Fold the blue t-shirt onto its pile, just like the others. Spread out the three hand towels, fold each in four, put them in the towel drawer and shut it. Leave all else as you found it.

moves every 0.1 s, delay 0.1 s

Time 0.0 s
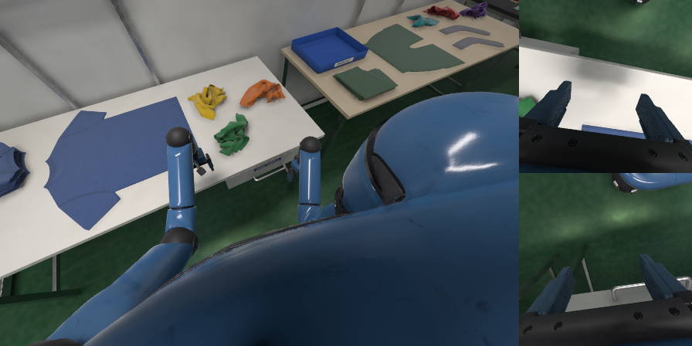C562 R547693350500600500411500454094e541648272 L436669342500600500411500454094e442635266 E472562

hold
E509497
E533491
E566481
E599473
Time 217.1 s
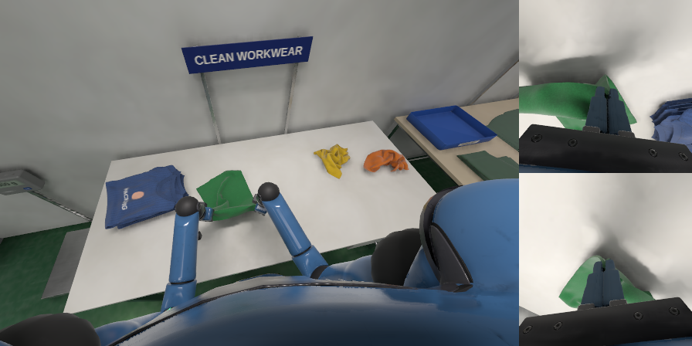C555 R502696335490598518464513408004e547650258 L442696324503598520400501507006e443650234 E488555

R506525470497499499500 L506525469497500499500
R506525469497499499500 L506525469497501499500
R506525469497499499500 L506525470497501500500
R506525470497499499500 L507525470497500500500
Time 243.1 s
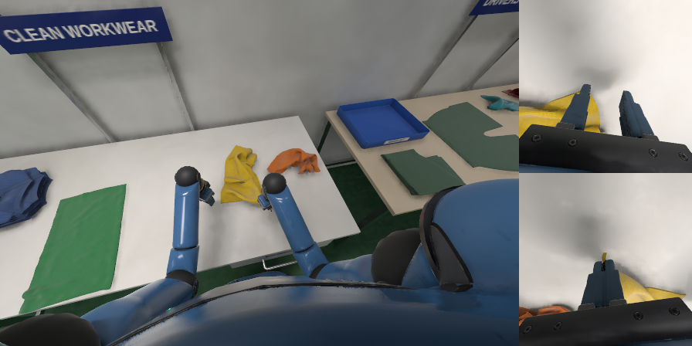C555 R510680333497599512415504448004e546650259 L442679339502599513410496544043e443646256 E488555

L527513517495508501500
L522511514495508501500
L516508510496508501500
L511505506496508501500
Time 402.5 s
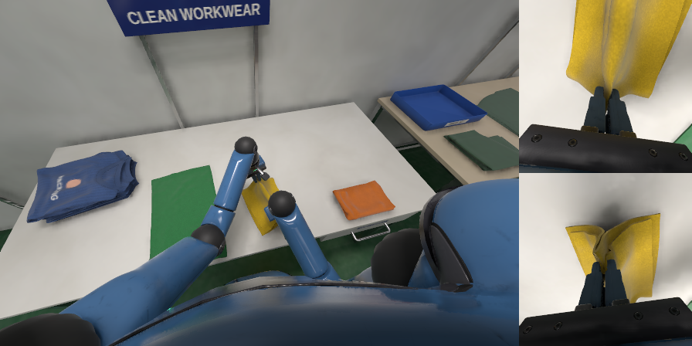C555 R518669321505596529410517459008e555649246 L497669361515598508412517455009e461632283 E488555

R500487522504486490500 L481487508503484496500
R500488522504486491500 L481488507504484496500
R500489523503486491500 L482490506504483496500
R500490523502485491500 L483490505504483496500
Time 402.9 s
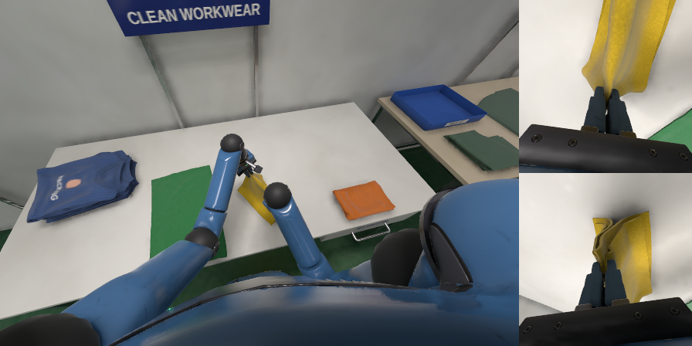C555 R518663332510592539426533441008e550650252 L487663365520596518429527435008e457634281 E488555

R500491524502485491500 L484491505504484497500
R499492525502485491500 L485492504504484497500
R499492525502485492500 L486493504504483497500
R499493525501484494500 L486494504505483498500
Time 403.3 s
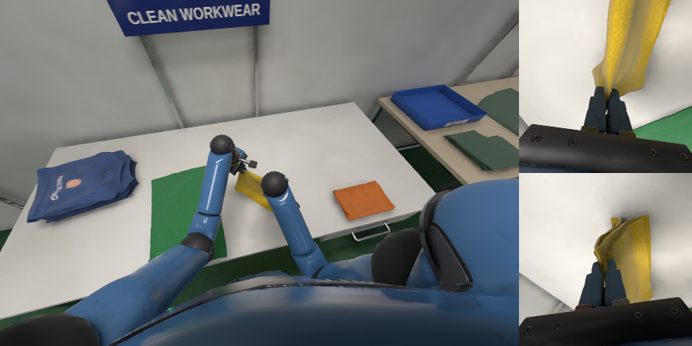C555 R518659343513589544447544428008e545649260 L480659367519594529449535421008e454636279 E488555

R498493526501483495500 L487494503505483498500
R498493527502484495500 L489493503505483498500
R497494527502484495500 L489494503505483499500
R496495526501483495500 L490495502504483499500
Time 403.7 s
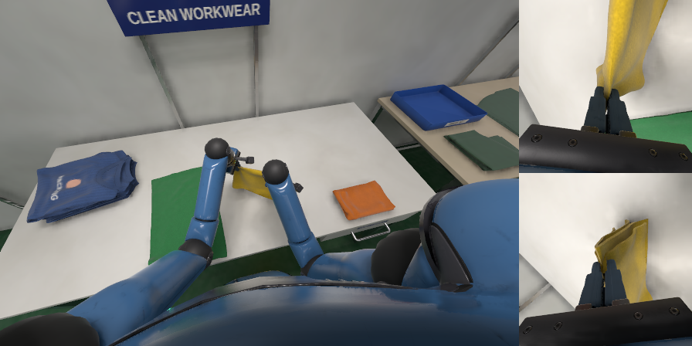C555 R517656355509587548469548418008e542648267 L475656369513591540472542414008e452638275 E488555

R495494527501483496500 L491495502504483499500
R494494527501484497500 L491494503505483499500
R494495526502484498500 L492495502505483500500
R494495525502484499500 L494495501505484500500
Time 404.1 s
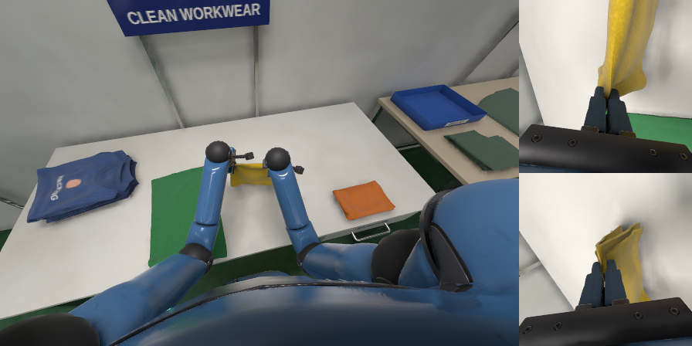C555 R515654367502586551494551414008e540647276 L470654370503588548495548413008e453640273 E488555

R495495523502485499500 L496496501504486500500
R495496519503488500500 L496496501503488500500
R496498513502492500500 L497497501502491501500
R497498508502495500500 L498498501502494501500
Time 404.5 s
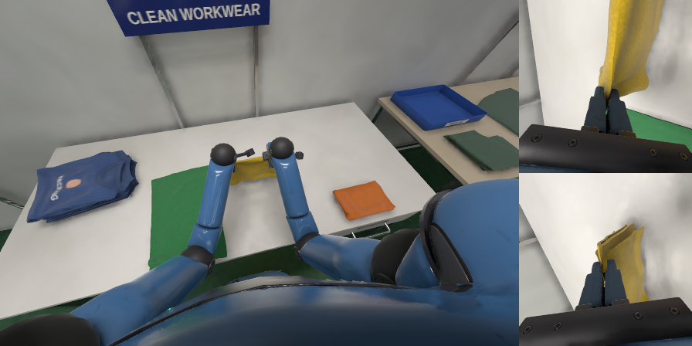C555 R512652377492585553513553416008e539645282 L468652370492585553513553416008e454640271 E488555

R499499503501497500500 L499499500501497500500
hold
hold
hold
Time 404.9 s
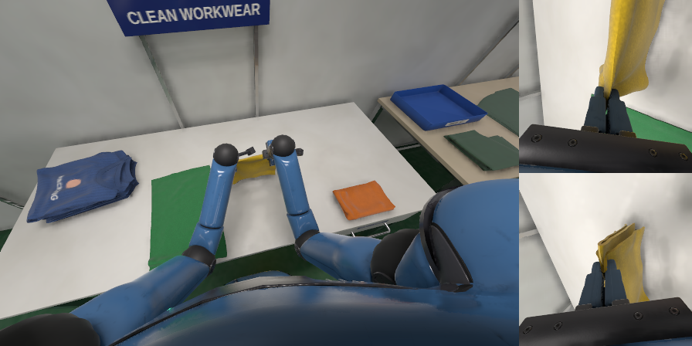C555 R511652380489584553517554418008e539644284 L468651371489584553517554418008e455640271 E488555

hold
hold
hold
hold
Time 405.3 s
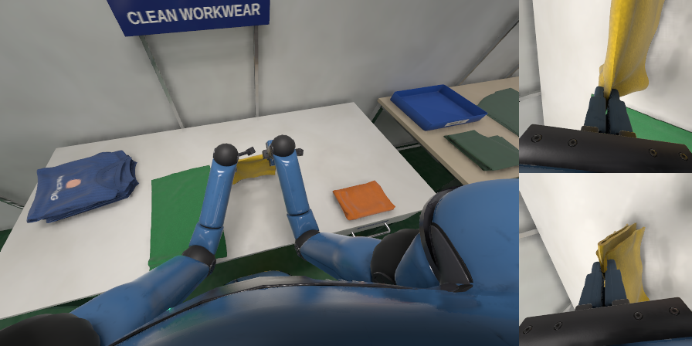C555 R511652379489584553516554418008e539644283 L468651371489584553517554418008e455640271 E488555

hold
hold
hold
hold
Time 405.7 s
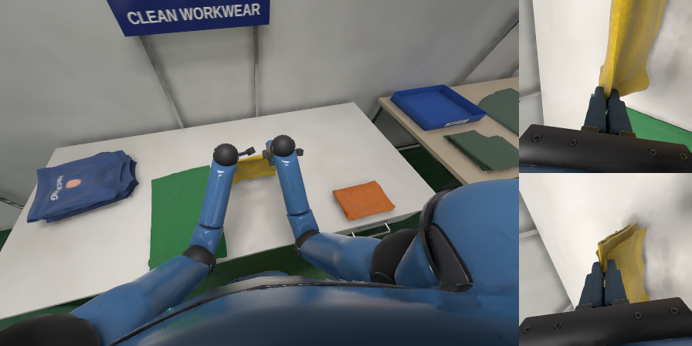C555 R511652379489584553516554418008e539644284 L468651371489584553517554418008e455640272 E488555

hold
hold
hold
hold
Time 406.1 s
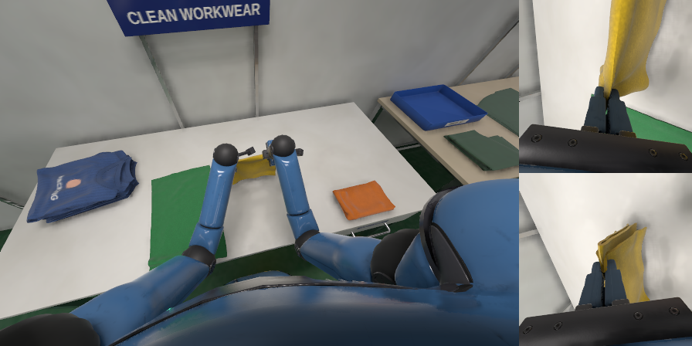C555 R511652379489584553516554418008e539644283 L468651371489584553517554418008e455640271 E488555

hold
hold
hold
hold
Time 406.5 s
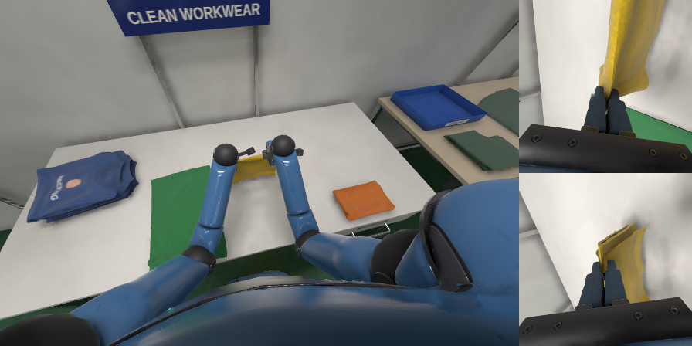C555 R511652379489584553516554418008e539644283 L468651371489584553517554418008e455640271 E488555

hold
R500501499 L500501499
R501504498 L500504497
R501507495 L501507495
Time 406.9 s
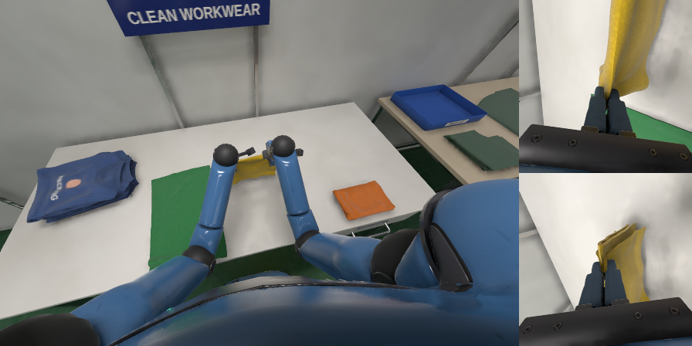C555 R511652379489584553516554418008e539644283 L468652370489584553517554418008e455640271 E488555

R501508493 L501508493
R502509492 L501509492
R502510492 L502510491
R502510491 L502510490
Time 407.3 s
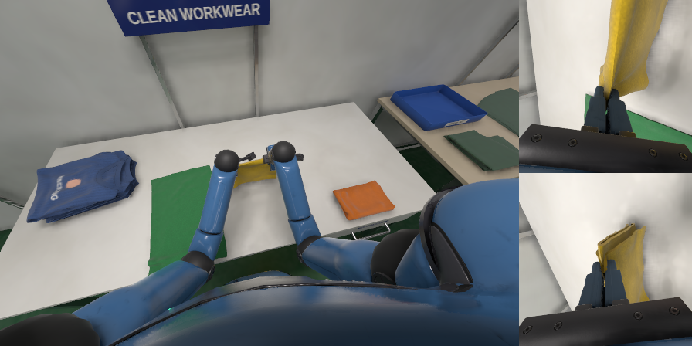C555 R512656377489584553516554418008e540646279 L468655368489584553517554418008e454642268 E488555

R503510489 L502510489
R503509488 L502509488501499500500
R503510486501500500500 L502510486
R503512484 L503511484501499500500
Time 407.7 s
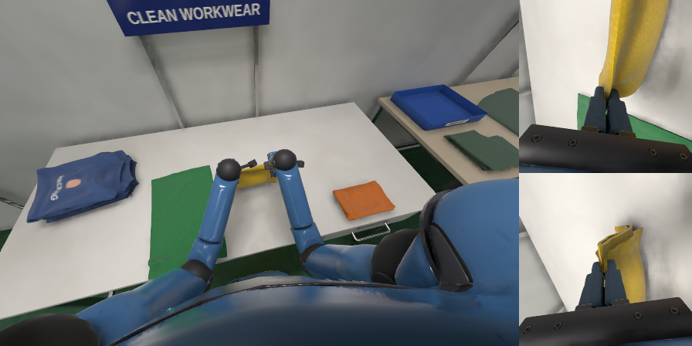C555 R513661371489584553516555418008e542647273 L469661362489583554517555418008e453644262 E488555

R504512483502500500500 L504512483501500500500
R504514482502499500500 L504514482502500500500
R505515480502499500500 L504516480
R505517478503500500500 L504518478503499501500
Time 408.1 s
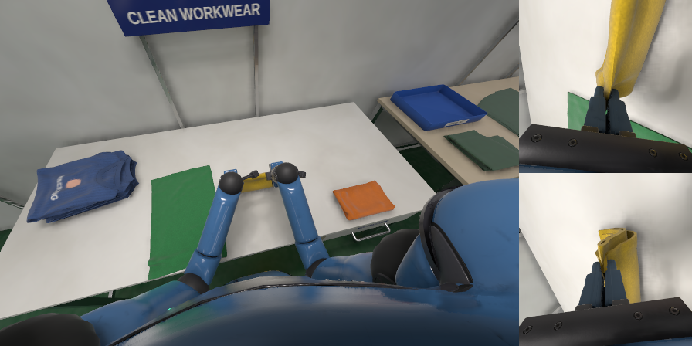C555 R515667364488583555516556419008e546649263 L471667355489582555517557419008e452647254 E488555

R505518477504500500500 L504518477504499501500
R505517477504500500500 L505517477504500501500
R505516478504500501500 L505516478503500500500
R505514479504500501500 L504514479503500500500
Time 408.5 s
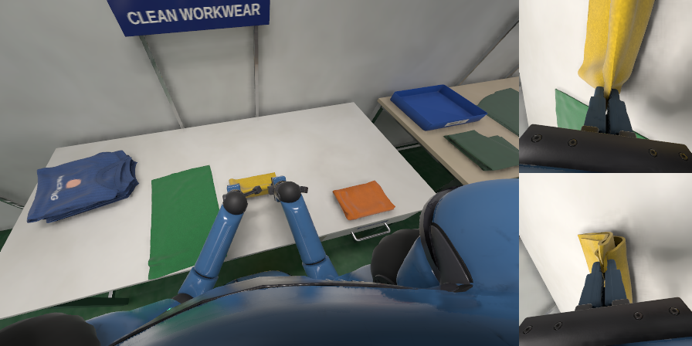C555 R517675354488580559516560422008e551650249 L473675345487579559516561422008e448649242 E488555

R505513480503500500500 L504513479504500501500
R504512480503500500500 L504513480503500501500
R504511480503499501500 L503511481503500501500
R504510482504500501500 L504509481503500500500
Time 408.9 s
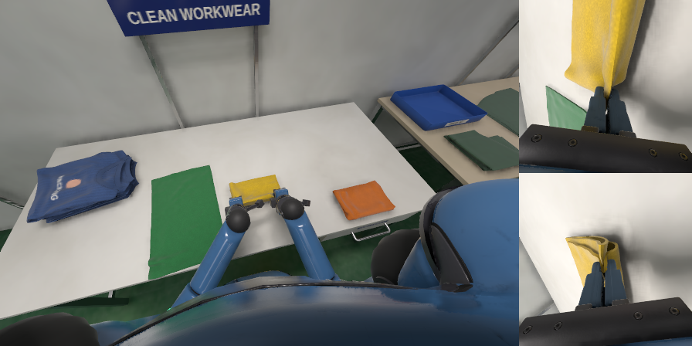C555 R519680344487577563515564425008e556648236 L475680336487577563515564425008e444650232 E488555

R504509483504500500500 L504509481503500500500
R504507482503500500500 L503507482503500501500
R504505482503500501500 L503506483503500501500
R504504485 L503505486503500500500
